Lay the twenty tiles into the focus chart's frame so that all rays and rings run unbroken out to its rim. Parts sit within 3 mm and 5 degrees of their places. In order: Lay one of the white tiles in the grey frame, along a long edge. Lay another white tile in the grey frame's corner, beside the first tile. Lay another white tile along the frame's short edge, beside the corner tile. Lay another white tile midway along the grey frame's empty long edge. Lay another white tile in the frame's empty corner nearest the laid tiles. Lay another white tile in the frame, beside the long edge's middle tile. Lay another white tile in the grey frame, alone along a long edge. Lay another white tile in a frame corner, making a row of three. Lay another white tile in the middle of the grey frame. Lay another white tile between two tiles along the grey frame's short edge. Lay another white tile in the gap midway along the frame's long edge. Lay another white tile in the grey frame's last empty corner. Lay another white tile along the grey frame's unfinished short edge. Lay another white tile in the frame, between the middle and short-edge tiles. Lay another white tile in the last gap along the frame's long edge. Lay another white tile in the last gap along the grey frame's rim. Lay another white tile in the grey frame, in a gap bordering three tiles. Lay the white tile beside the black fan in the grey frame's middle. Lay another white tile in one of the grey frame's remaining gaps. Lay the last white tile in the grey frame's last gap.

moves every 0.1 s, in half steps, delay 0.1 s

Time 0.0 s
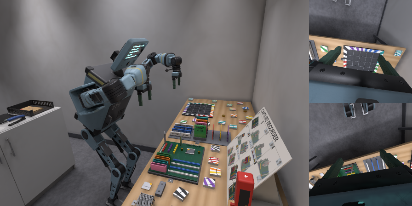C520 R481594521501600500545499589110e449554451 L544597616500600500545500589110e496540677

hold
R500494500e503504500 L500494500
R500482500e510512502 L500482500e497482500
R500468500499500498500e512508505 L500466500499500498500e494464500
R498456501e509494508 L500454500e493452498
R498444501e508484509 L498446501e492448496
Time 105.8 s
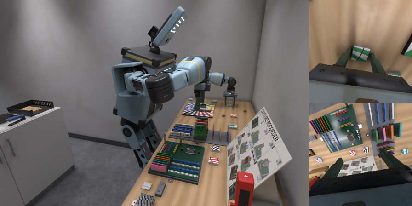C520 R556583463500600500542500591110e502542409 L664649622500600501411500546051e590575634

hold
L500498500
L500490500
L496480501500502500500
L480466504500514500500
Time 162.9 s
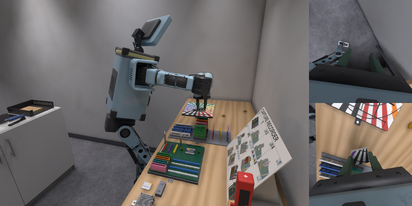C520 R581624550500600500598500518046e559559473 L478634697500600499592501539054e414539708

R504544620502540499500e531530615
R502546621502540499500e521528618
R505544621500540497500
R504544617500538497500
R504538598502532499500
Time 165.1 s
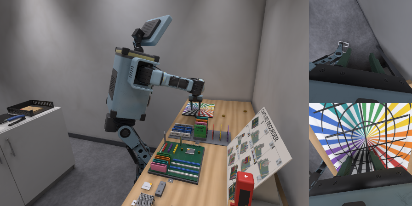C520 R582645599501600501593499462054e563575525 L478634697500600499592501539054e414539708

hold
hold
R502490499
R503476495500500500540
R506454482500500500540
R510432468500500500540
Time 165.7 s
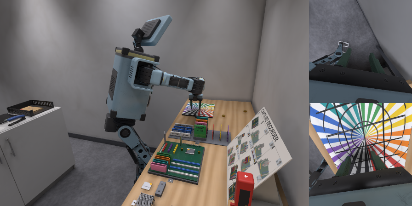C520 R583641598501600500593499462066e564573524 L478635697500600499592501539054e414539708

R518408453500500500536
R519398445498500501500
R517410449
R513432460
R509458474
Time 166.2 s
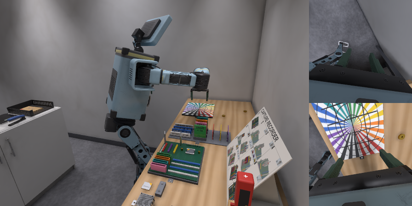C520 R587616584501600500593499462110e568560509 L478634696500600499592501539054e414539708

R506478485
R502492493
R502496499
hold
hold
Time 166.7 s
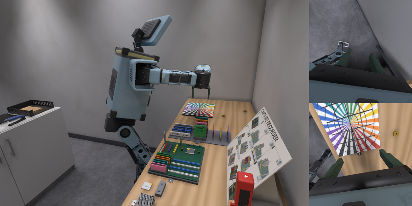C520 R588613582501600500593499462110e568558507 L478634696500600499592501539054e414539708

hold
hold
hold
hold
hold
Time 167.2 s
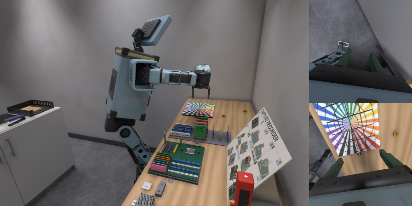C520 R588613582501600500593499462110e568558507 L478634697500600499592501539054e414539708

hold
hold
hold
hold
hold
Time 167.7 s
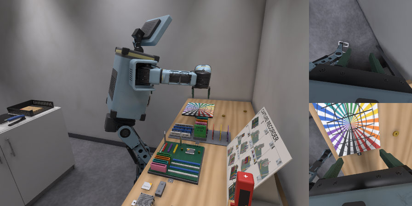C520 R588613582501600500593499462110e568558507 L478634697500600499592501539054e414539708

done
